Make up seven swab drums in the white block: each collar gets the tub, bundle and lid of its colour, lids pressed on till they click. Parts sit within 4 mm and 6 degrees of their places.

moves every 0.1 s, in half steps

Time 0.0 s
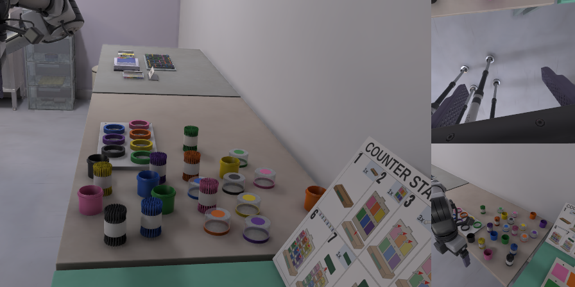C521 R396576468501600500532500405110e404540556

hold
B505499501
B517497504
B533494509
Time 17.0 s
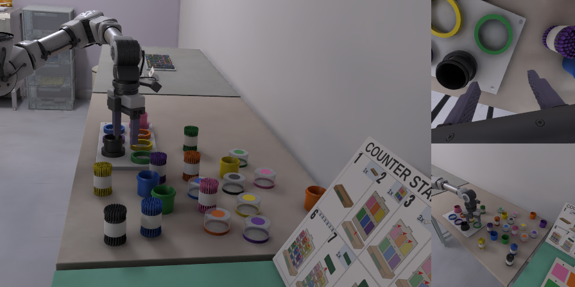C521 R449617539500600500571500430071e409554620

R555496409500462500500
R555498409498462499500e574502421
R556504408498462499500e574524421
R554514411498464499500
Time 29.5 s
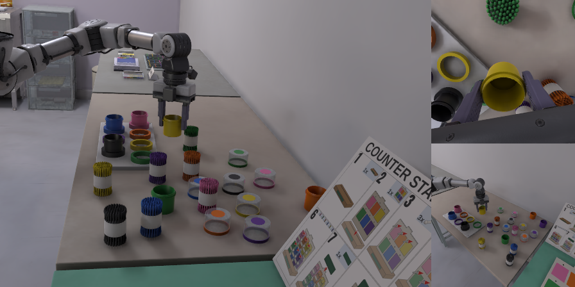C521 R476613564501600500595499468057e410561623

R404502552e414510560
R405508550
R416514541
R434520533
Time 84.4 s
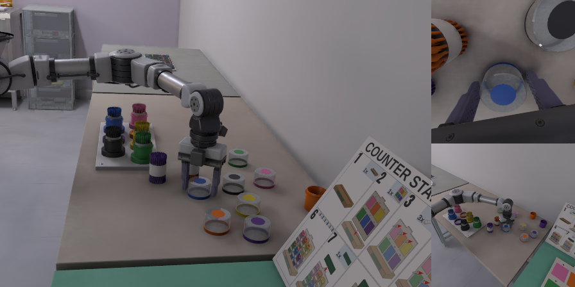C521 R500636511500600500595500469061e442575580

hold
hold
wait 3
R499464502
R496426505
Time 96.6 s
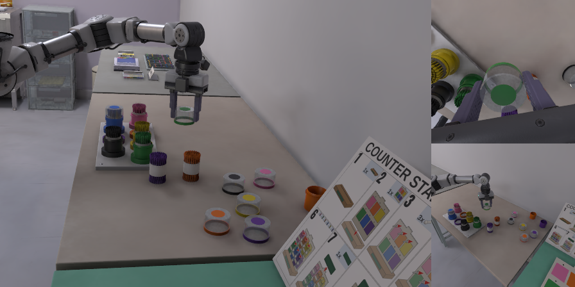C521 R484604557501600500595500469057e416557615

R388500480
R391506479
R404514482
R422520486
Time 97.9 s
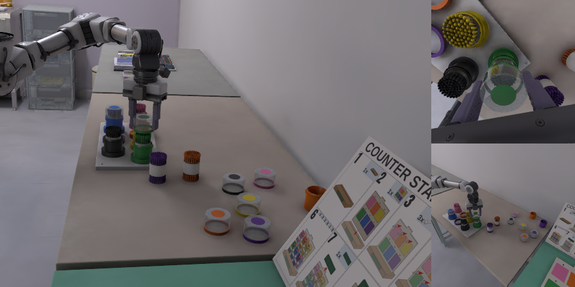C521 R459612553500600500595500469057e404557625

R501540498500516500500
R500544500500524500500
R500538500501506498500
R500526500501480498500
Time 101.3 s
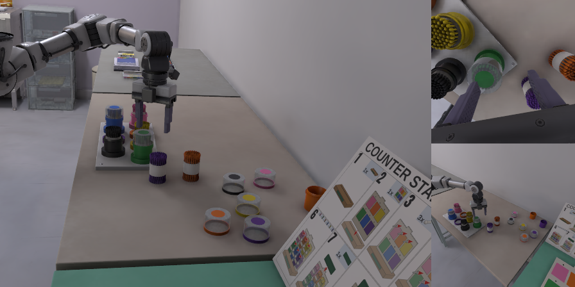C521 R468610548500600500595500469072e410557621

R597484451
R602492450
R604496449
R604502449
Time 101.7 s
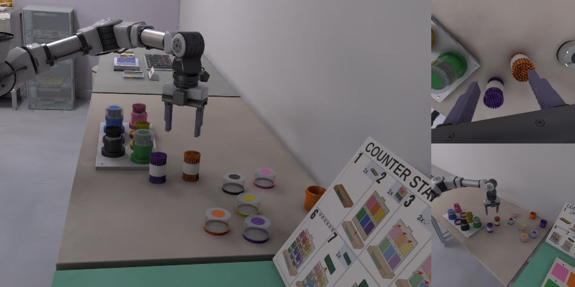C521 R489608538499600500595501469072e425557605

R604508451
R602518450
R601526452
R597542453
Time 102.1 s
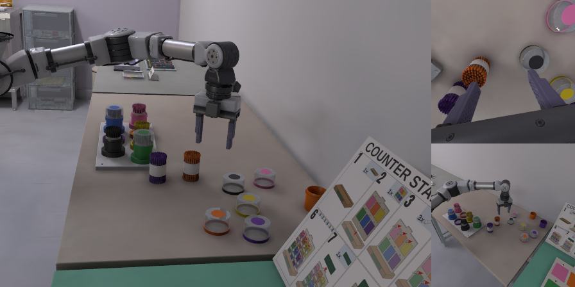C521 R510612527499600500595501469072e437561585

R588554458
R567566469
R544566480
R522546493
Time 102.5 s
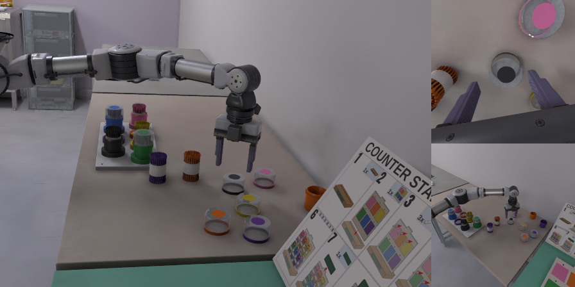C521 R522624521500600500595500469072e444569568

hold
R502502501
hold
R500506500
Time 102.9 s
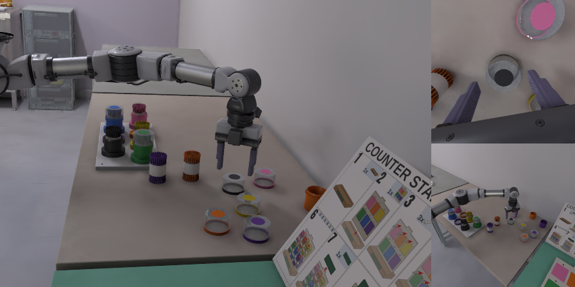C521 R523625521500600500595500469072e444570567

R500530500
R503556499
R503558499
R501540498
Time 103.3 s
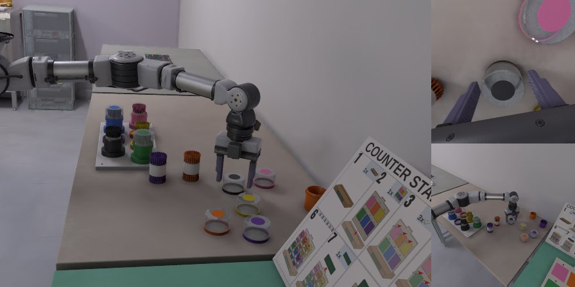C521 R523635521500600500595500469072e445575567

R500518500
hold
hold
R500500500500500500484
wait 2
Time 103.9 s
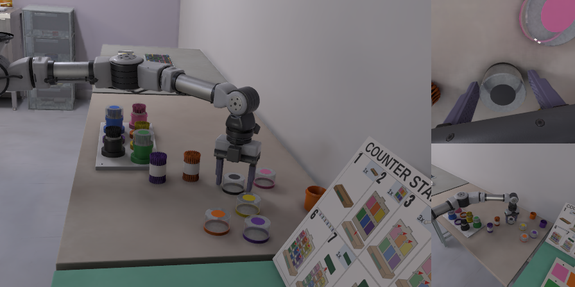C521 R523636521500600500595500469072e445576567

hold
hold
hold
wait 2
R496466500
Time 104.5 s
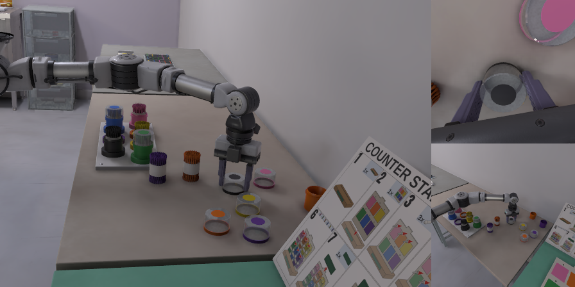C521 R523636521500600500595500469057e445576567

R490430505
R474406512
R456406520
R438414530
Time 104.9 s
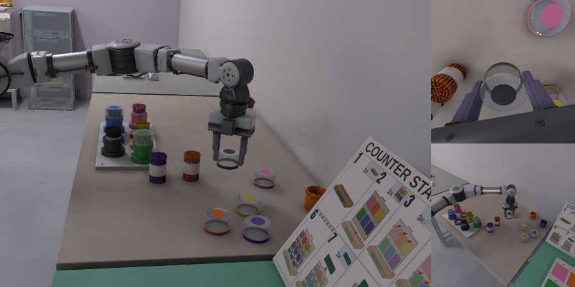C521 R516617524501600500595499469057e442567574

R423424535
R413438540
R406450542
R400464544
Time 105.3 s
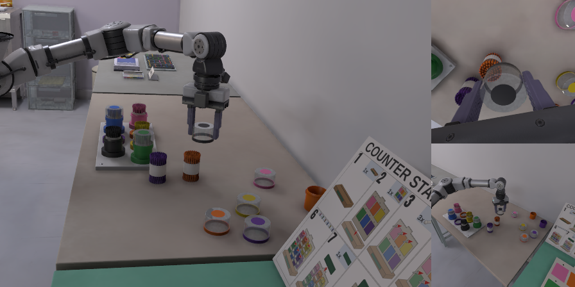C521 R498605532501600500595499469057e433557592

R397474547
R395484548
R395492548
R395498548
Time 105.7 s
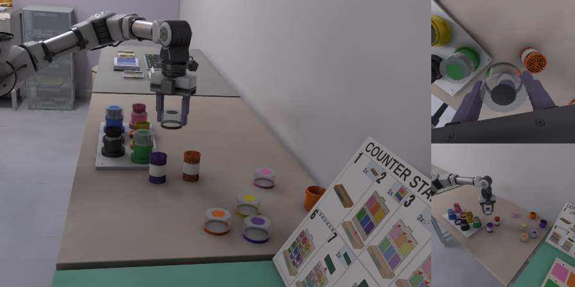C521 R476602542501600501595499469057e420553610

R395502546
R395504546
R395506548
R395510548
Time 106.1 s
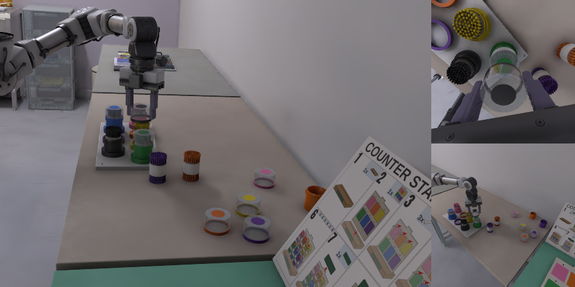C521 R454603552501600501595499469057e403553624

R397514547
R410518541
R428524533
R457528518
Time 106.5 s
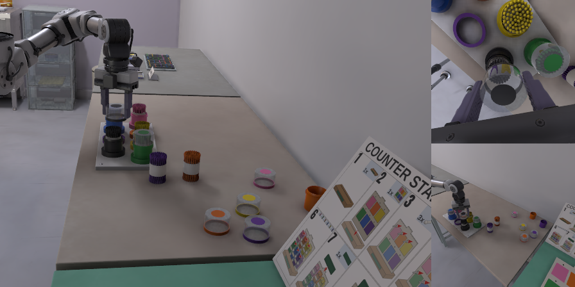C521 R437607560501600500595500469057e386556634

R485528505
R498520499
hold
R500502500
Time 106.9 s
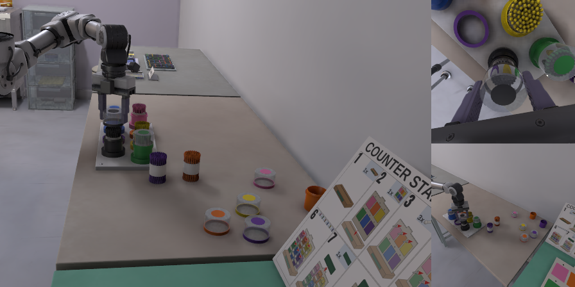C521 R436611560500600500595500469057e385558635

R502500501
hold
hold
R498512499
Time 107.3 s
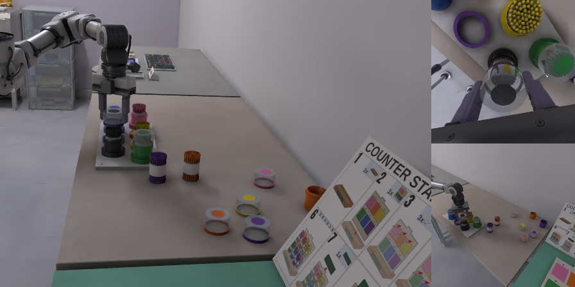C521 R436611561500600500595500469057e385558635

R498526499500502500492
R498540499500516500500
R500544500500526500500
R501536498500506500500
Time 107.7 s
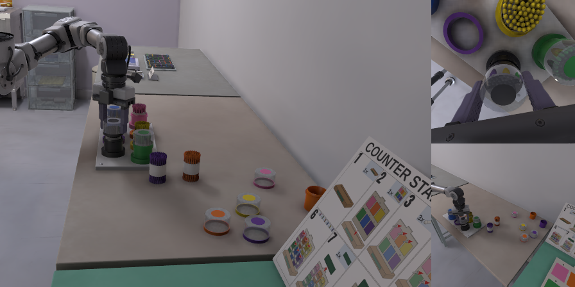C521 R436619560500600500591500458057e386563636

R501526498500478500500
R500516500500464500500
R500508500500466500500
R500508500500492500500
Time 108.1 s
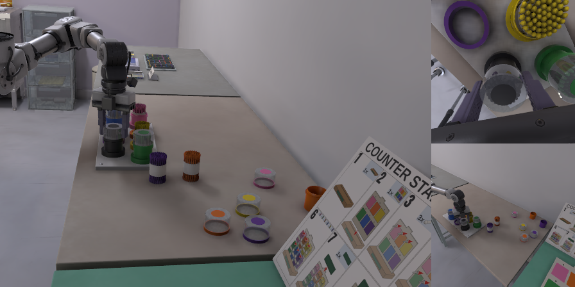C521 R436622560500600500598500479057e386562636

R500512500500518500500
R499522502500522500500
R499532502
R499532502
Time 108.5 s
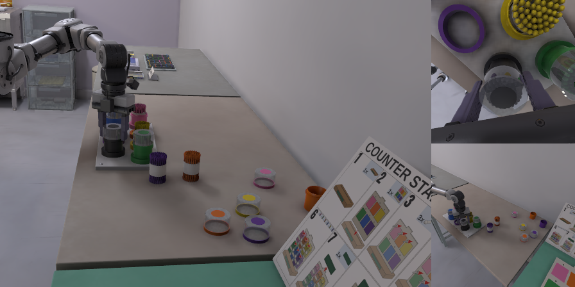C521 R436624560500600500595500469057e386564636

R500522500
hold
hold
R500504500
R500490500
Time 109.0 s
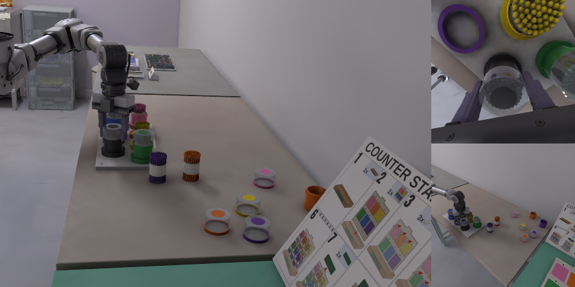C521 R436624560500600500595500469057e386564636

R500488500
hold
hold
hold
hold
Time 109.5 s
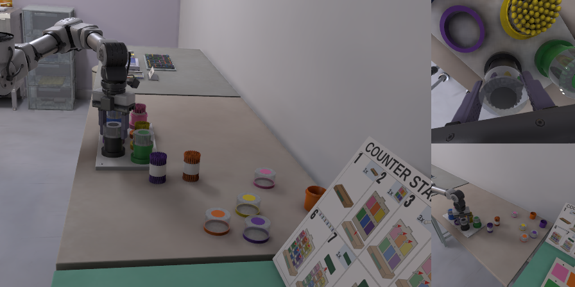C521 R436622560500600500595500468057e386563636

R500504500
R500510500500500500515
hold
hold
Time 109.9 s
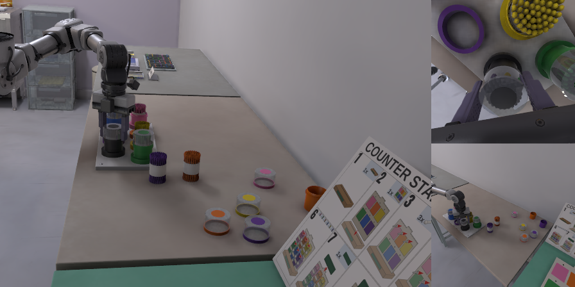C521 R436623560500600500595500468062e386564636

hold
hold
hold
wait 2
R500474500
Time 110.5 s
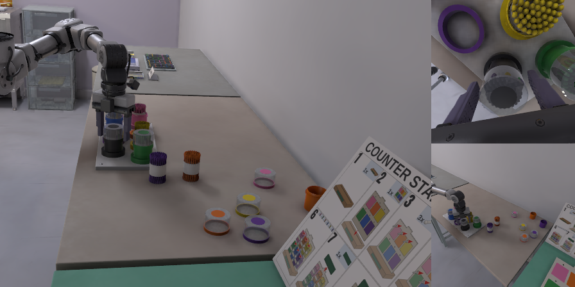C521 R436623560500600500595500468072e386564636

R500446500
R500432500
R500436500
R500460500
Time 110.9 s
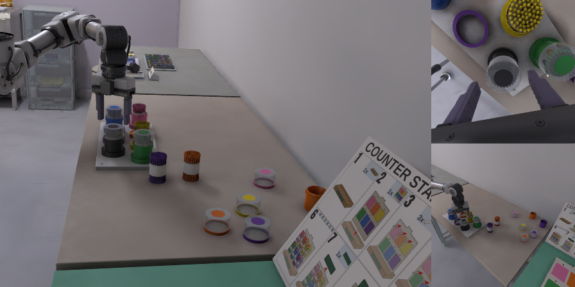C521 R436610560500600500595500468072e385558635

hold
hold
hold
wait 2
B501497500
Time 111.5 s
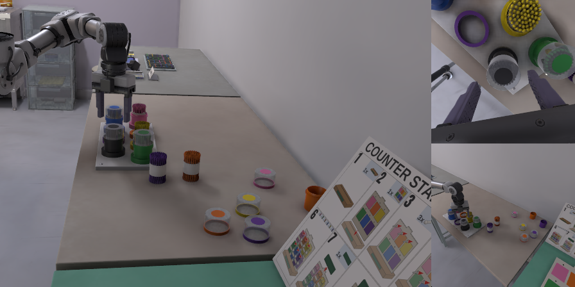C521 R436609560500600500595500468072e385558635

B505491500
B509484500
B513478500
B516473500
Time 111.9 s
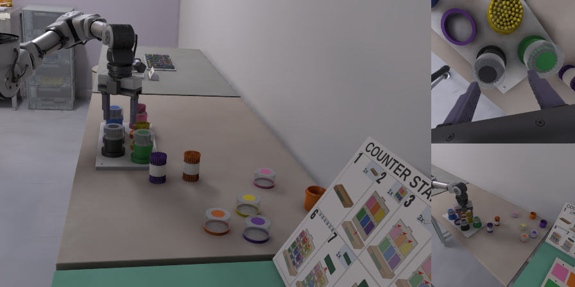C521 R442609555500600500595500468072e390558631

B519468500
B522464500
B523460500
B524458500
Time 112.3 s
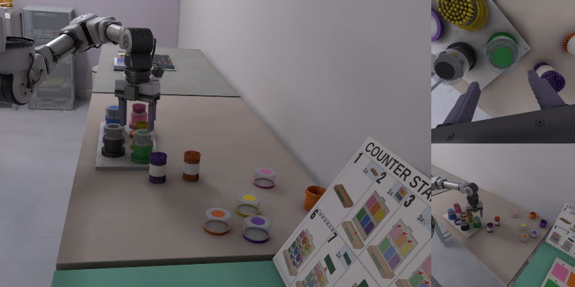C521 R457610544500600500595500468072e404558620

B525457500
B526458500
B525459500
B523461500
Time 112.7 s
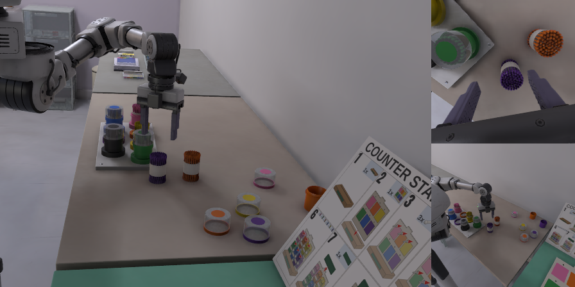C521 R473610532500600500595500468072e420558608

B521463500
B519467500
B517472500
B513478500
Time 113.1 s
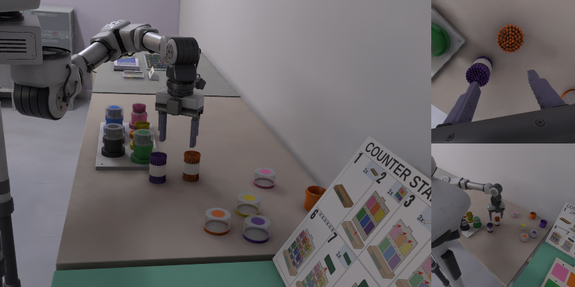C521 R485610522500600500595500468072e433558598

B510483500
B506490500
hold
hold
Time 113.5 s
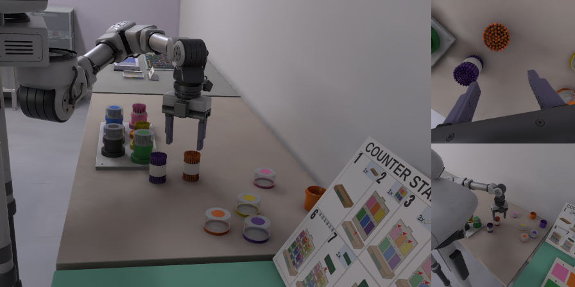C521 R489610520500600500595500468072e437558594

hold
hold
hold
hold
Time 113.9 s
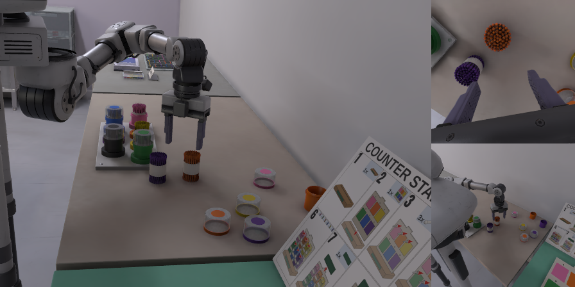C521 R488609520500600500595500468072e437558594

R532504495500506500500
R566510488500512500500
R594514482500516500500
R603516481500518500500
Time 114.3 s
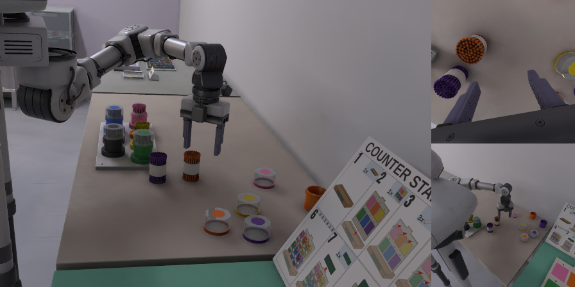C521 R503612517500600500592500460072e447559591

R608516480500518500500
R610516479501520498500
R610516479501520498500
R610516479501520498500
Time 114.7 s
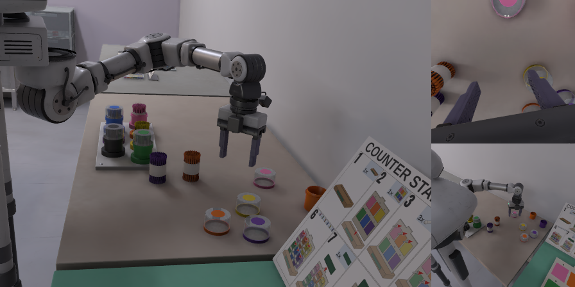C521 R525615513499600500585501448072e463562581

R609516481499518497500
R609516481499518497500
R611516482501520498500
R610516479501520498500
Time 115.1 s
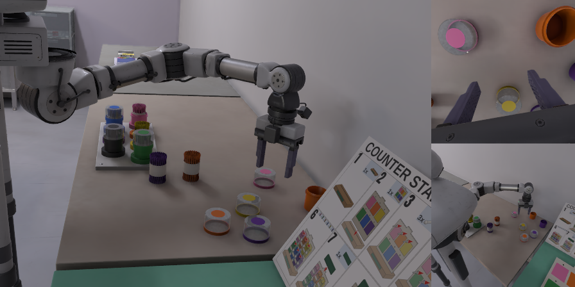C521 R548618509499600500577501436072e477566568

R610516479501520498500
R608514480501520498500
R596514482501518498500
R580512485501514498500
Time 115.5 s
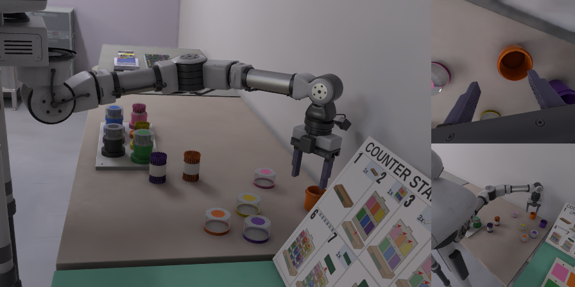C521 R569621504499600500568501427072e489569550

R548506492
hold
R504498501
hold
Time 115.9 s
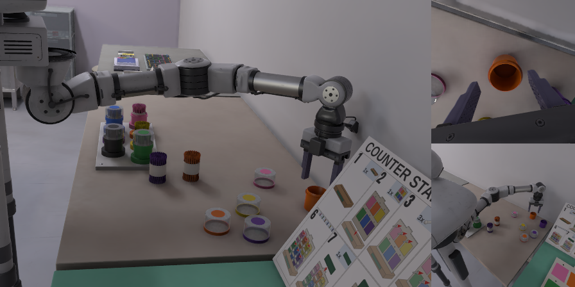C521 R573621504500600500567500425072e492570543

hold
R501532498
R501560496
R501562496
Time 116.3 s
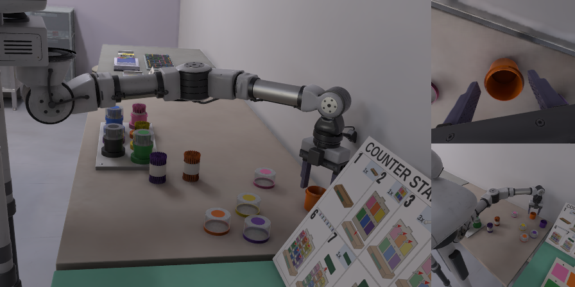C521 R574629503500600500567500425072e492573544

R501538498
R498518499
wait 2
R500500500500500500484
hold
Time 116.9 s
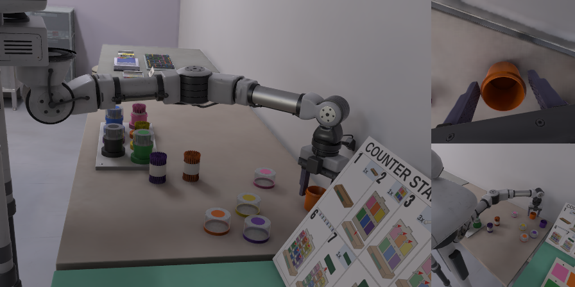C521 R574633503500600500567500425072e493576544

hold
hold
hold
hold
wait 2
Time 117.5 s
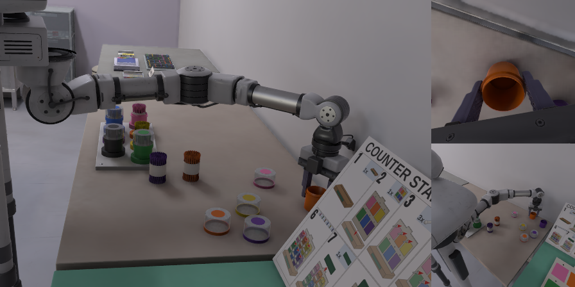C521 R574633503500600500567500425057e493576544

R493468506
R484438513
R460426532
R437436549
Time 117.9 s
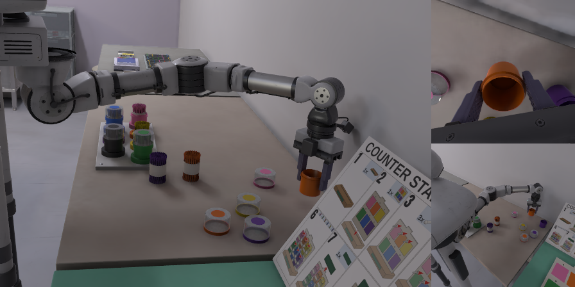C521 R568622507500600501567500425057e490570549

R424448561
R417456563
R414466566
R413470568
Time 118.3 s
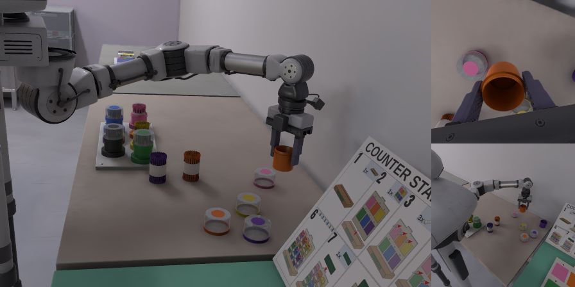C521 R551613521501600501567500425057e477564568

R412476570497498501500
R412478570
R410482569
R410484569
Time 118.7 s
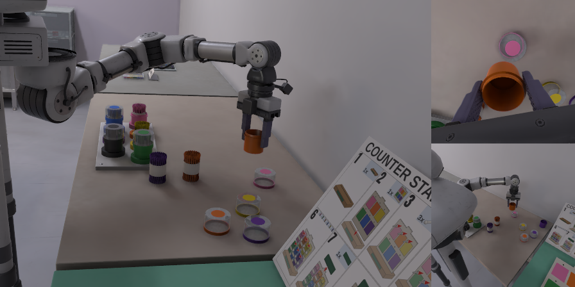C521 R532609535501600500567499426057e459562584

R410486569
R410488569
R410490571
R410490571
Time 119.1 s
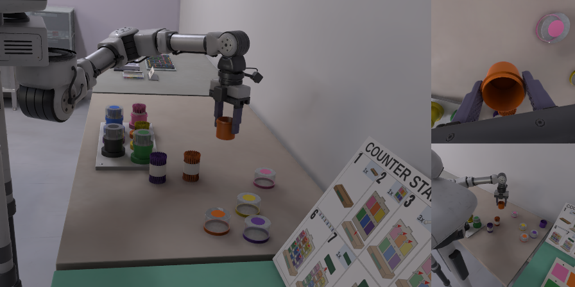C521 R514606550501600500567499426057e439562595

R410492569499498502500
R410494569e389494523
R410496569e384482513
R410496569e385490506
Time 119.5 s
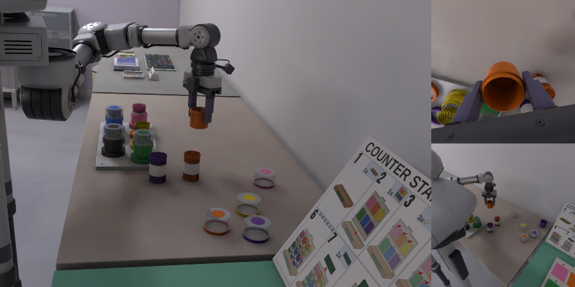C521 R495605564500600500568499427057e415561600

R412498572e388508503
R412500572
R410500569502498501500e390498485
R411502567e386486475
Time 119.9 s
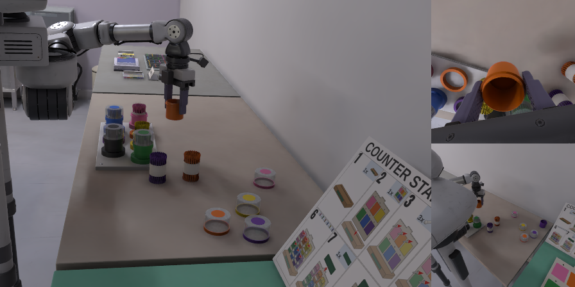C521 R476605579500600500568500427057e392562599

R410502569e392496470
R410508569e402514470
R413520568
R419534562
